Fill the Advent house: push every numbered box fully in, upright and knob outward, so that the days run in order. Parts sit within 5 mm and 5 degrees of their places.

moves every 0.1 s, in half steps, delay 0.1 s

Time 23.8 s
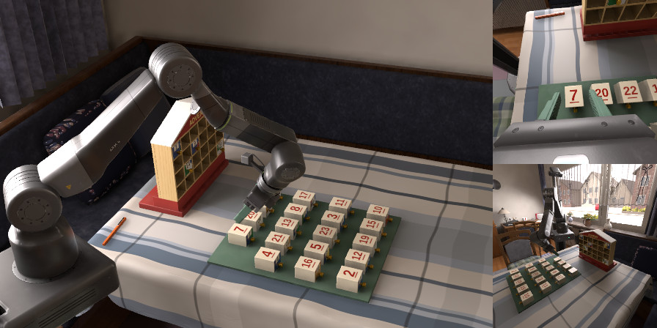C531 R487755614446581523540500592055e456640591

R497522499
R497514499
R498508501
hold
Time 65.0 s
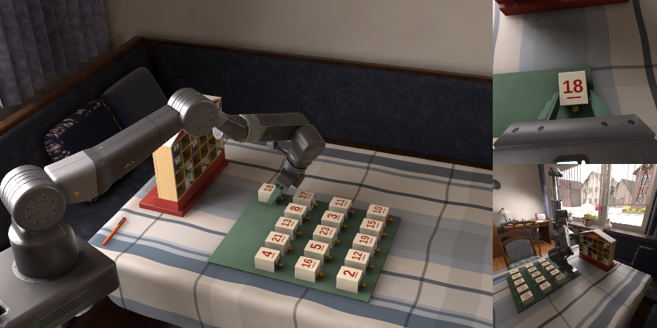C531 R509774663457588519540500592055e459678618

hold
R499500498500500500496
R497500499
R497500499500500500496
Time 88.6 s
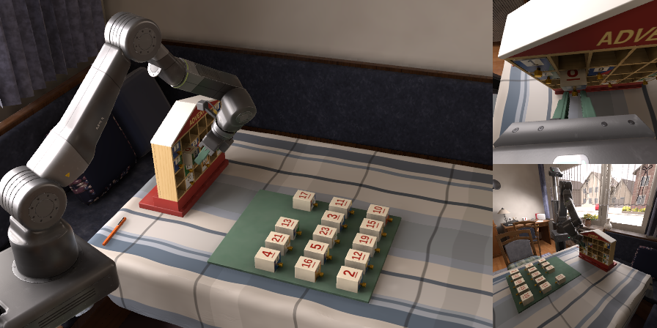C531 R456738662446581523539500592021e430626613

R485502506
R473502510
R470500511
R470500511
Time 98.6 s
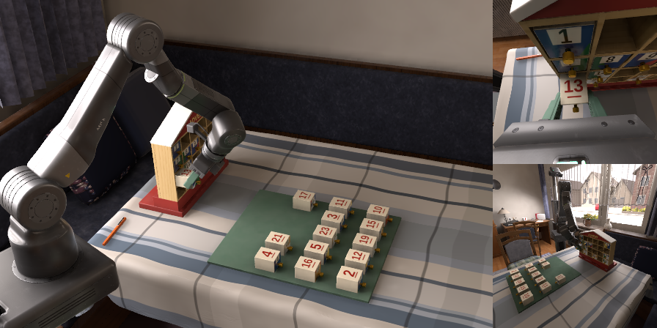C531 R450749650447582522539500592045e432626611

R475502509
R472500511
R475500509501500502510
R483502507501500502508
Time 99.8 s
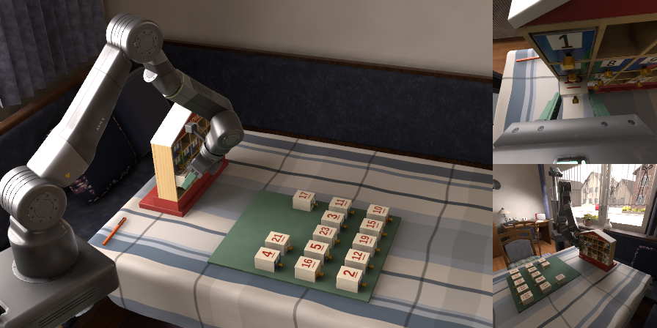C531 R449749650447581523539500592053e432626612

hold
hold
R497500499500500500496
hold
hold
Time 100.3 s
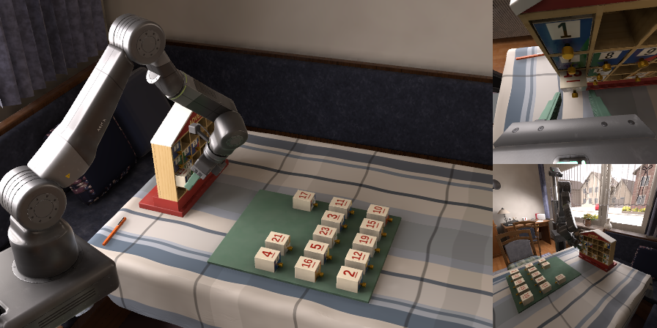C531 R451749650447581523540500592053e433627611

R499502498500500500496
hold
R499500498500500500496
hold
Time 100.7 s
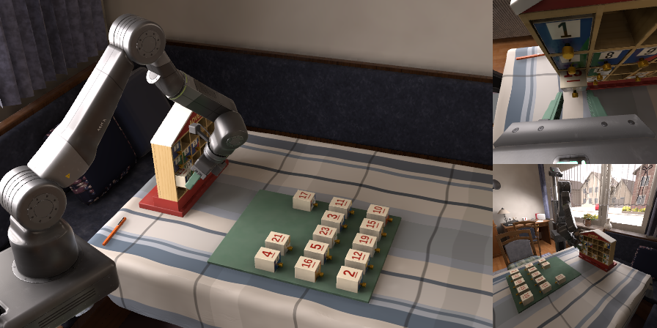C531 R451749650447581523540500592045e433627611

R497500499499500498496
hold
R498502501502500499496
R500502500
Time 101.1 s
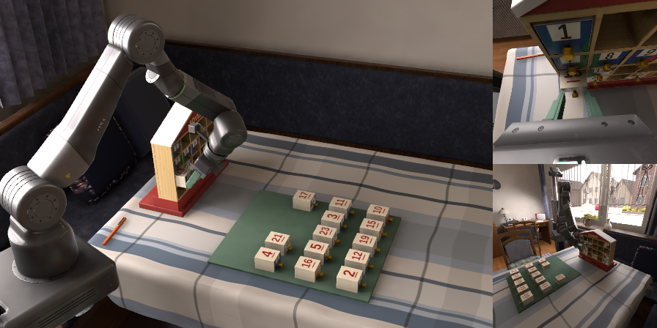C531 R451749650447582523540500592037e432626611

R499502498500500500496
hold
R497500499500500500496
hold
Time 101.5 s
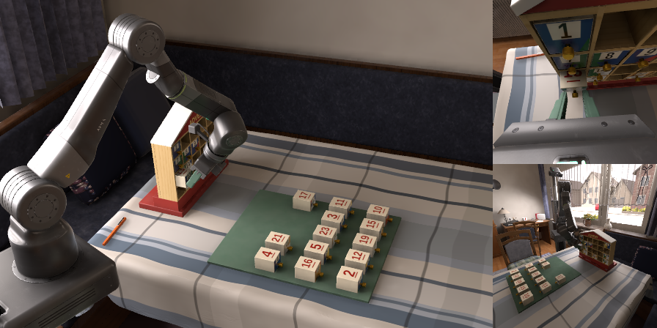C531 R451749650447582523540500592029e433627611

R499502498500500500496
hold
hold
R496500500
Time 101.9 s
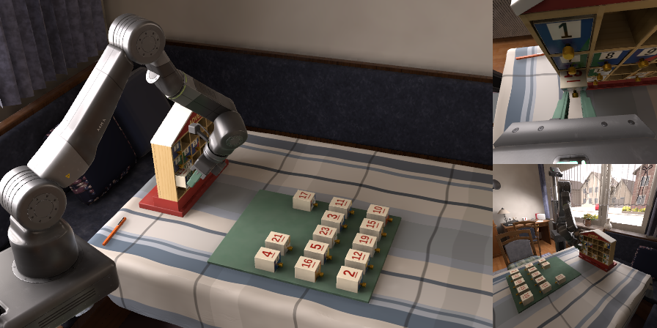C531 R451749650447582523540500592021e433627611

R487500505
R476500510
R468502512
R468502512
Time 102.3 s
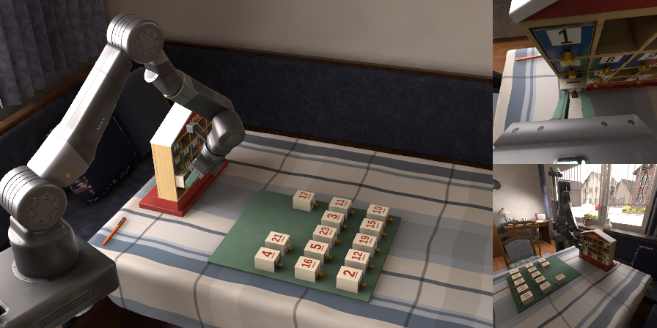C531 R449749650447582523540500592021e431626612

R473500510
R480500506
R488502504
hold
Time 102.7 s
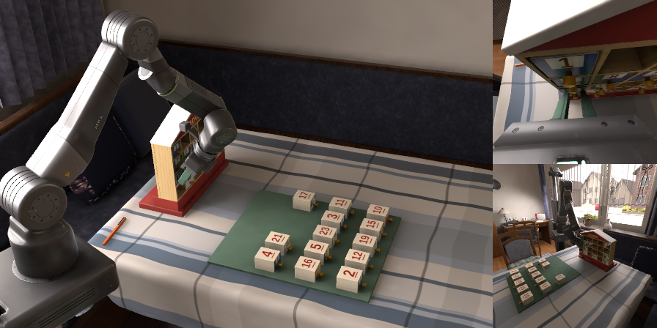C531 R444749653447582523540500592021e429625613

hold
hold
R515500490500500500534
R537500480
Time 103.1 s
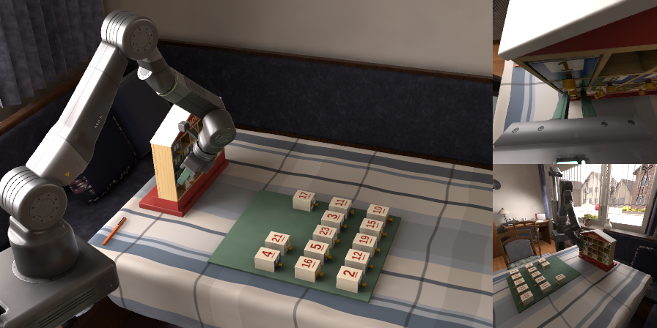C531 R443749653447582523540500592021e428625613

R562500467
R576498455
R584498444
R584496440
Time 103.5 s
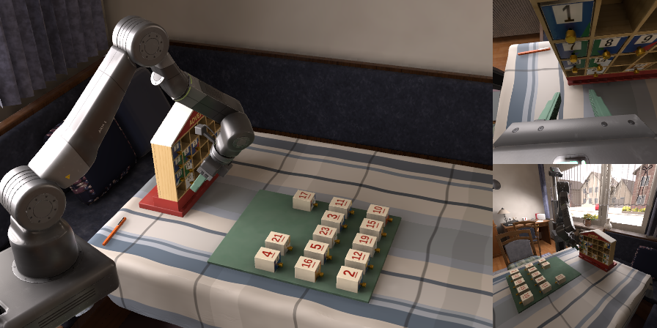C531 R458749645447582523540500592055e435627609

R580496437
R579496435500502500500
R579494435
R578496434
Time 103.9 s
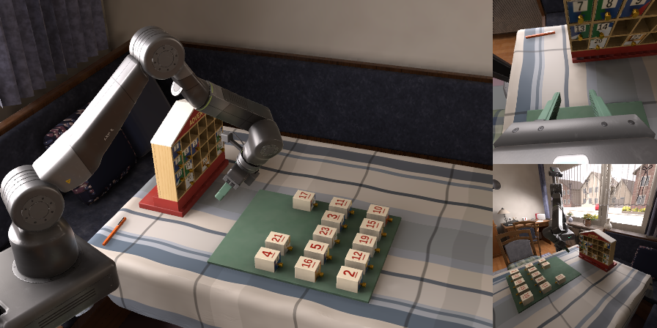C531 R476747631447581524540500591055e445631601

R578498434
R579500435
R577504436
R575510437
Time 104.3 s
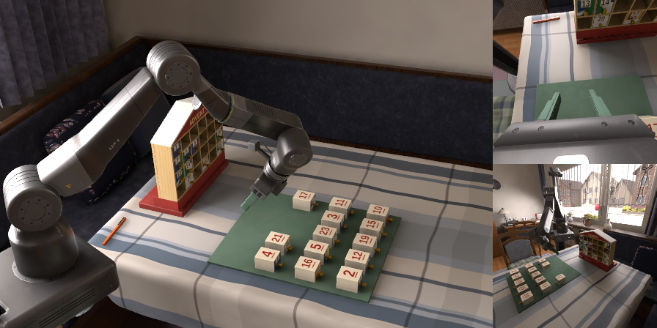C531 R494747617447581523540500591055e454637592

R572520439
R564530446
R546540460
R529546473
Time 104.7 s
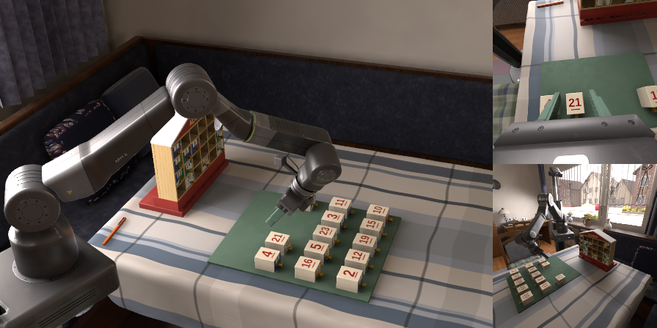C531 R508751605447581523540500591055e464649585

R513542486
R504532495
R499522498
R497514499
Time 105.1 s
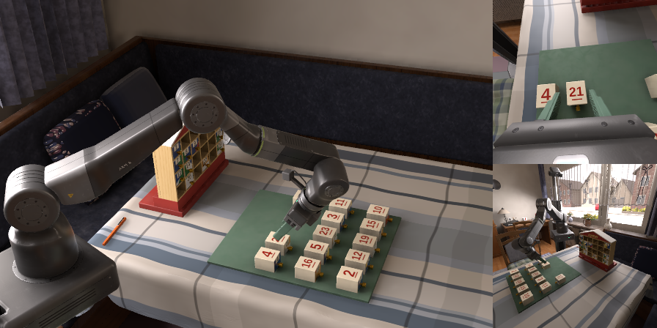C531 R512760602447581523540500591055e468657584

hold
R498502501
hold
hold
hold
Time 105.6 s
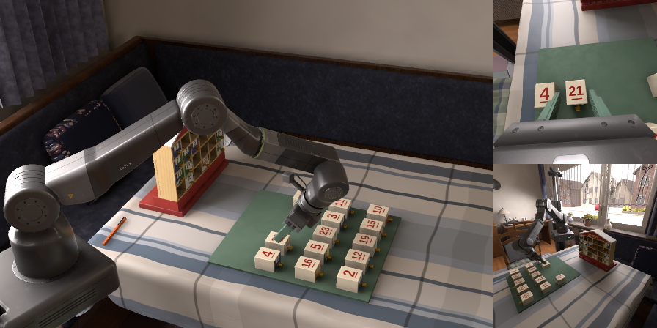C531 R512761602447581523540500591055e469658584

R501516502
R504532503
R502546504
R498548501
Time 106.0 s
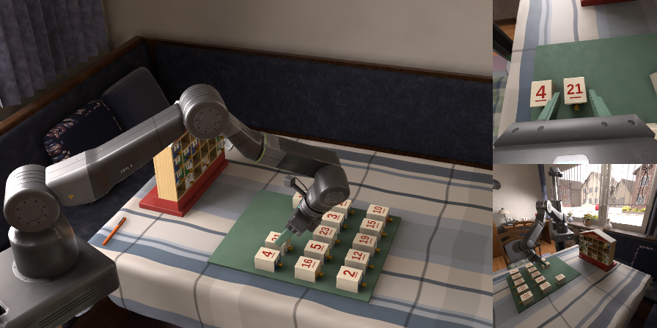C531 R513766602447581523540500591055e470661584

R498540501
R499528498
R497514499
R497506499
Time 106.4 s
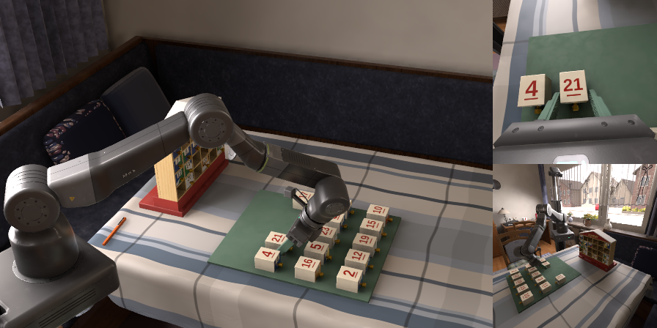C531 R513773602447581523540500592055e472667585

hold
R498500501500500500496
hold
hold
hold
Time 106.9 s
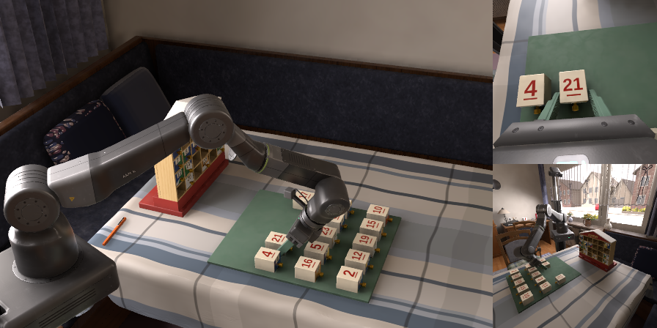C531 R513774602447581523540500591055e472668585

R497500499500500500496
hold
R497500499500500500496
hold
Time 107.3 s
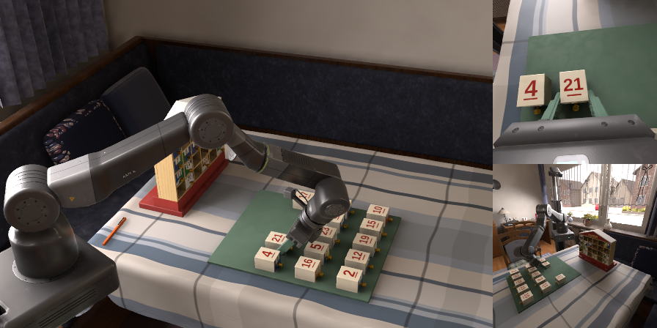C531 R513774602447581523540500591047e472668585

hold
hold
R498480501500500500496
R498458501
R495442503
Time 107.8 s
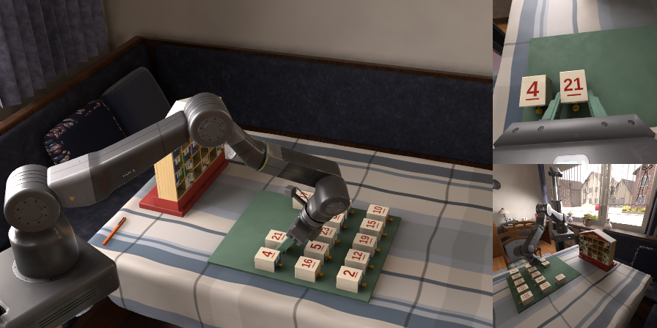C531 R513772602447581523540500591045e472667585

R491440509
R484446529
R473456548
R462468570
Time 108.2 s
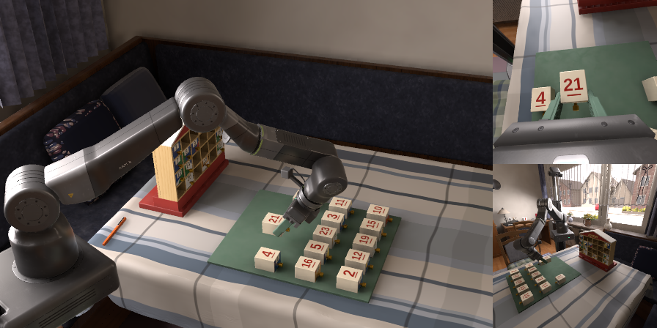C531 R511759606447581523540500591045e468657585

R454480583
R448492591
R448500591
R448506591502498499500
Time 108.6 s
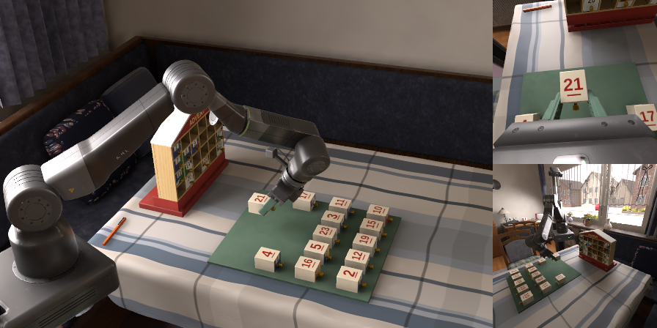C531 R503755622447581523540500592045e461650595

R448510591
R447512592
R447514592
R445514588
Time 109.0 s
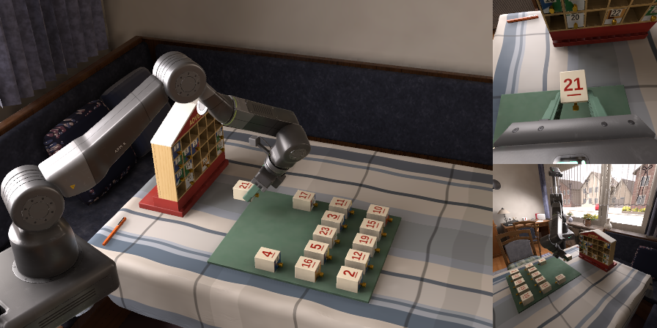C531 R490757645447581523539500592045e455649606

R444512586
R443510580
R440508570
R441506556
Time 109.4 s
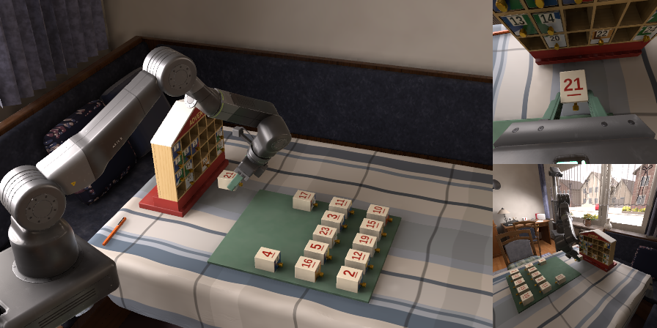C531 R478760663447581523539500592045e448650617

R447504542
R458502527
R468500517
R479500507
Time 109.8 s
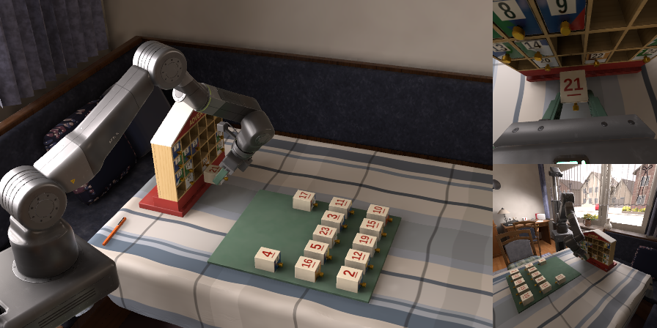C531 R468760672447581523540500592045e442648623

R488500502
R494500501
hold
hold
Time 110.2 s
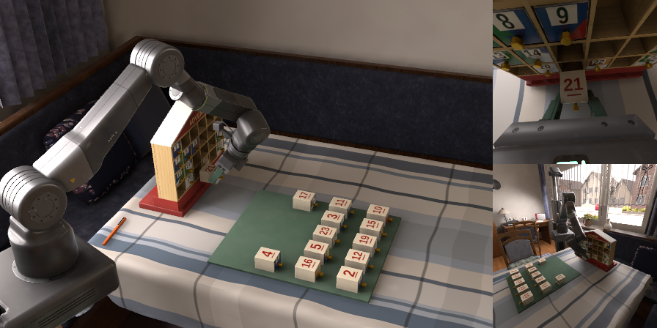C531 R465760673447581523539500592045e440647624

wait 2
R488502502500502500500
R476502506
R472500508
R477500508
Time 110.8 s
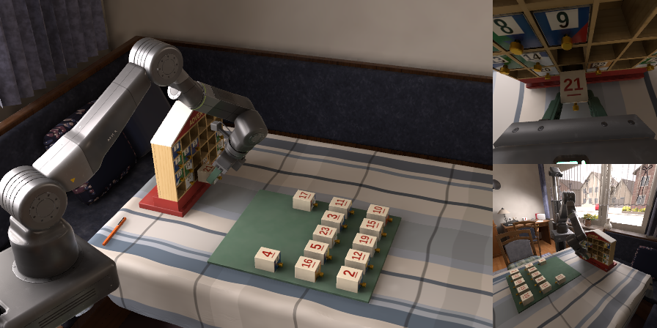C531 R464760673447581524540500592045e439646624

R487502505
hold
hold
R487500505
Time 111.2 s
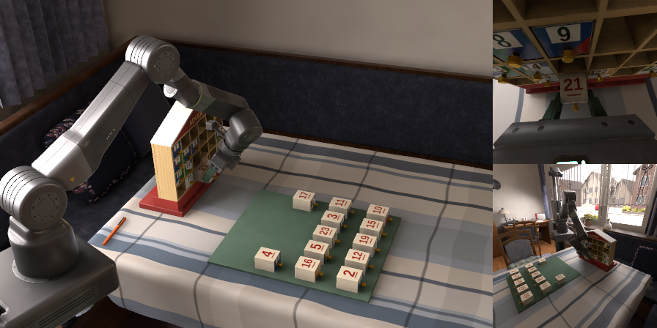C531 R460760675447581523540500592045e438645625

R475500509
R472500511
R475502509500500500510
R483502507500500500508
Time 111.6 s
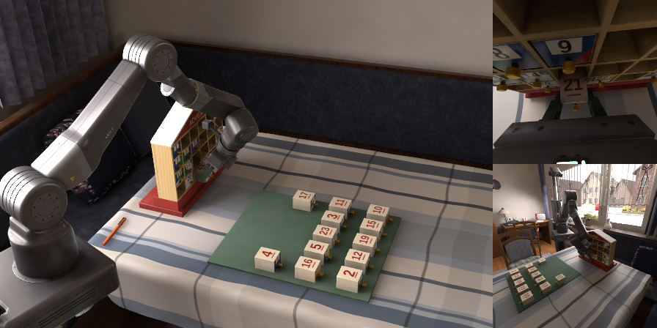C531 R457760676447581524540500591045e436644626

R492500502
hold
R501502497
R514502493
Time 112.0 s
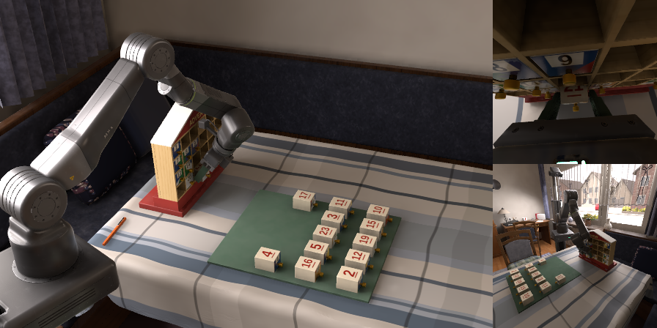C531 R455760677447582523540500591055e434644627

R529500487
R530500484
R523502488
R512502493
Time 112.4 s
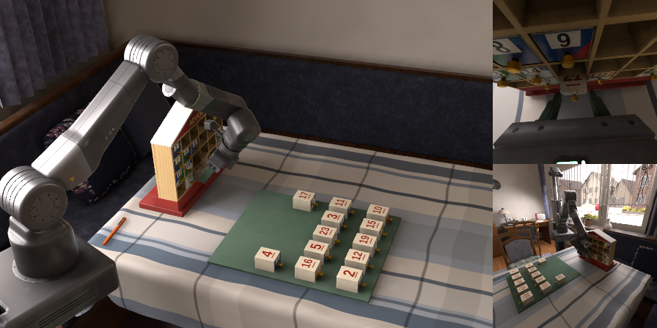C531 R460760675447581523540500591053e437645625

hold
hold
R497500499500500500496
hold
R499502498
